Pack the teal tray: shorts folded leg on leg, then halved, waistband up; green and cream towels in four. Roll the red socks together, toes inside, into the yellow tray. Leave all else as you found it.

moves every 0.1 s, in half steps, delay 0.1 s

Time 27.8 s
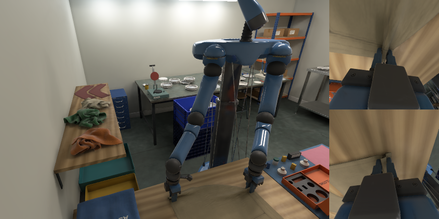C526 R507719418500600499467501594017e543632483 L617719431500600500463500593017e655642499

hold
L503506501
hold
R499508503502500499496 L501508502500500500495
hold
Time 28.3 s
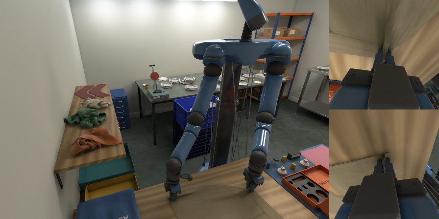C526 R507719418500600499467501594012e543633484 L617719431500600500463500593012e655641498

hold
R499506503
L501506502502500499495
R499508503
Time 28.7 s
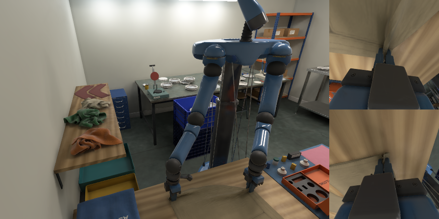C526 R507719418500600500467501594007e543633484 L617719431500600499463500593010e655642499

hold
hold
hold
R499506503
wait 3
R499508503
L503506501
R499506503
hold
hold
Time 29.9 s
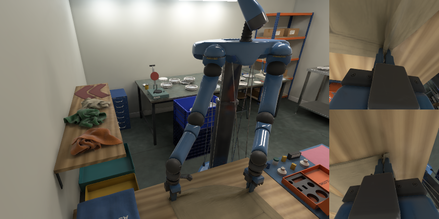C526 R507719418500600500467501594007e543633484 L617719431500600500463500593009e655642499

hold
R499508503
hold
hold
R499506503
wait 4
R499508503
hold
R499506503
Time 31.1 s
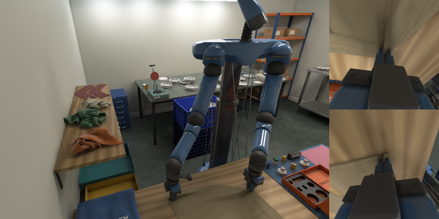C526 R507719418500600499467501594007e543633484 L617719431500600500463500593009e655642499

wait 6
R499508503
hold
R499506503
hold
hold
hold
hold
hold
R499508503
hold
R499506503
hold
hold
R499508503
hold
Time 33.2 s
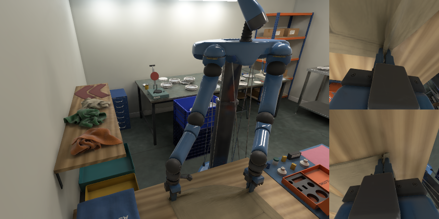C526 R507719418500600500467501594007e543633484 L617719431500600500463500593009e655642499

R499506503
hold
R499508503
hold
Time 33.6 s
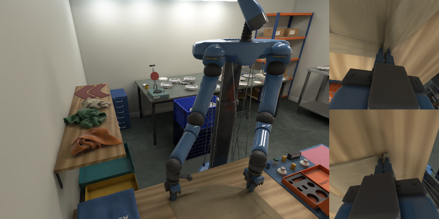C526 R507719418500600500467501594007e543633484 L617719431500600500463500593009e655642499

hold
R499506503
hold
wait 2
R500496500 L503500498
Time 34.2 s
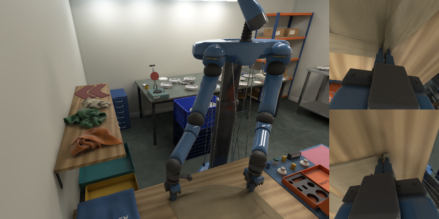C526 R507719418500600499467501594007e543633484 L617719431500600500463500593009e655642499

R501484497 L504494495
R501468494 L504486495
R502456496501500502495 L504476495
R503450501 L503474498
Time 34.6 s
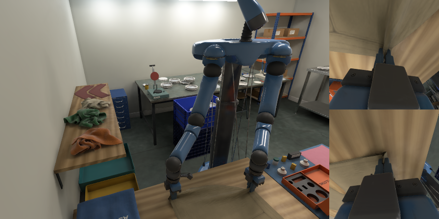C526 R507714417500600500467500594006e544635485 L617717430500600500463500593009e655642499

R501448502 L501474502
R499452510 L499476510
R496456517 L496476519
R494460528 L495478529500502500500
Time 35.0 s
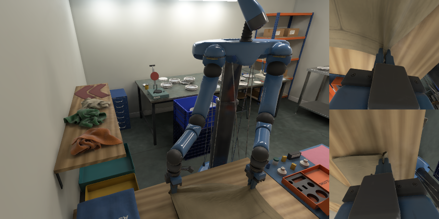C526 R508703418500600500467500594004e546638488 L617711431500600500463500593009e656643500

R493464533 L495482537
R493468538 L492484543
R493472540 L491486546
R492476543 L491490546
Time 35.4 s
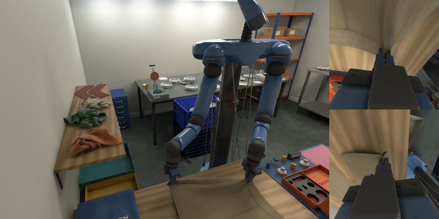C526 R506696426500600500467500594004e547643494 L615707439500600500464500593009e657648507

R490480544 L491492546502502499500
R490482544 L491492549
R492486543 L493492548
R494490535 L493496538
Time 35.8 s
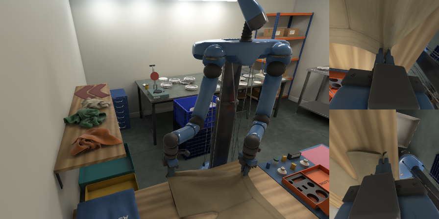C526 R504691435500600500467500594004e548648500 L613705449500600500465500594009e658653514

R495492525 L496498527
L497498514
hold
hold
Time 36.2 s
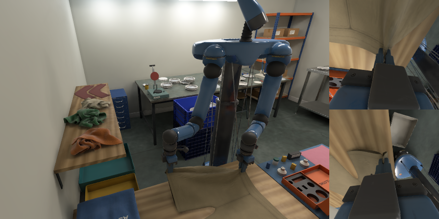C526 R503690440500600500467500594004e548650504 L612705454500600500465500594009e659655518

R500498500
hold
hold
hold
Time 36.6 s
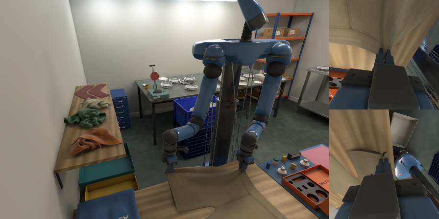C526 R503690440500600500467500594004e548650503 L612705454500600500465500594009e659655518

hold
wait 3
B495501500
B484502500
B471504500
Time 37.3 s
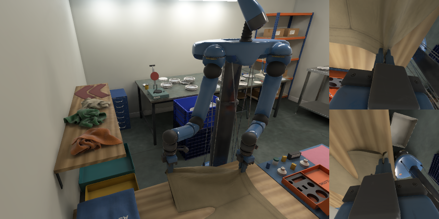C526 R503690440500600500467499594004e548650504 L612705454500600501465499594009e659655519

B459506500
B449508500
B443509500
B440510500
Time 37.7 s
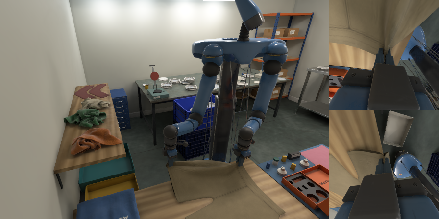C526 R505691457500600501467499594004e549650521 L614705471500600501465499594009e661655535

B440509500
B444509501
B450508501
B458507500
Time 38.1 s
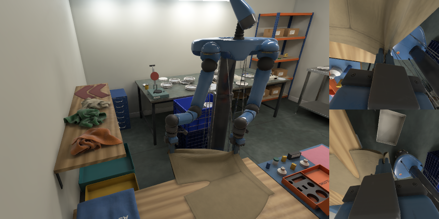C526 R507690484500600500467500594004e552650548 L616705499500600500465500594009e663655562

B467505500
B479503500
hold
hold
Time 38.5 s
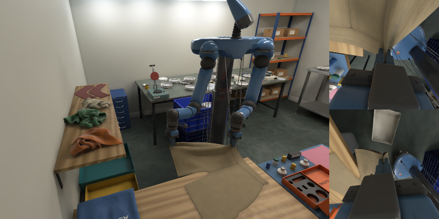C526 R509689500500600500467500594004e553650563 L618704515500600500465500594009e665655578

hold
hold
hold
hold
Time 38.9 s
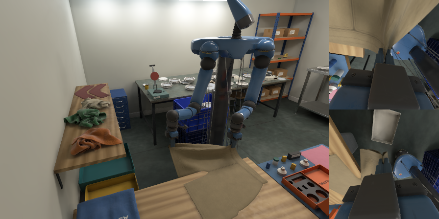C526 R509691498500600501467499594004e553650563 L617705513500600501465499594009e665655577

R499496506
hold
hold
hold
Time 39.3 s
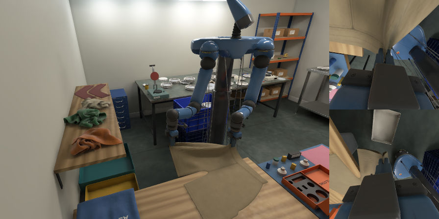C526 R509690500500600500467500594004e553650563 L618704514500600500465500594009e665655578

hold
hold
hold
hold
